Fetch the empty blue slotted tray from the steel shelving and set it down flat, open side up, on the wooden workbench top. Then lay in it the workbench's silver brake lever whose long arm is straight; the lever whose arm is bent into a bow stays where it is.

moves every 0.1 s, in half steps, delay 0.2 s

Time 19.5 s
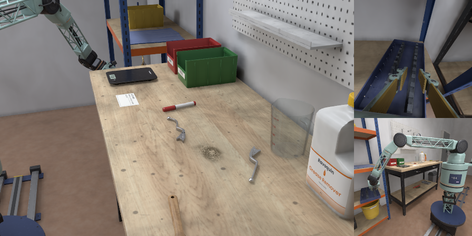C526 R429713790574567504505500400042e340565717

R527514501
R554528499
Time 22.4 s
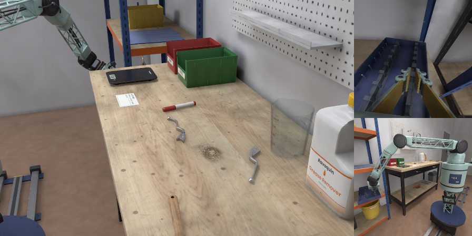C526 R421710790575566504506500400016e334561718

R403438489499502502500
R403436489499502502500
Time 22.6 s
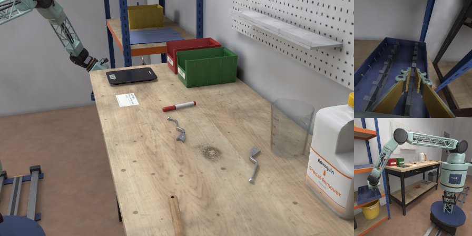C526 R410704789575566505507500400016e327552719

R405434490
R404436487502500501500
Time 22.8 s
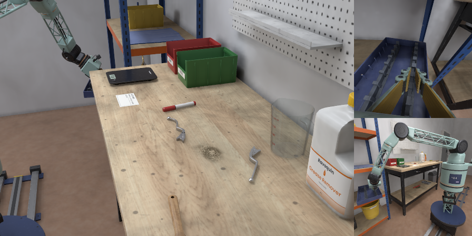C526 R400698788575566505507499400016e321544719

R405436483
R405434483502500501500
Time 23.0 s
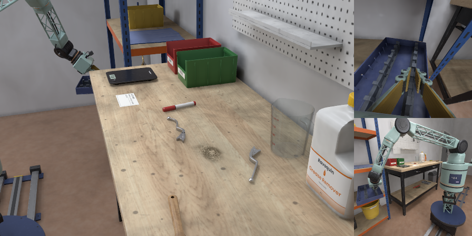C526 R390692786574567506508499400016e314536719

R405434483
R407436482500502500500
